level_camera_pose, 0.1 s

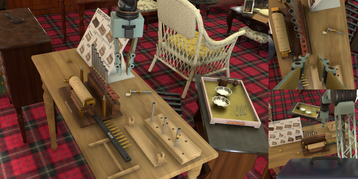R -2 635 1067, -1 100 0, 98 1 21, 25. Camera 1648, 4 57 82, 100 -7 0
R499659517499600500598501521025

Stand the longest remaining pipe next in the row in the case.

R510664509500600499600500505025
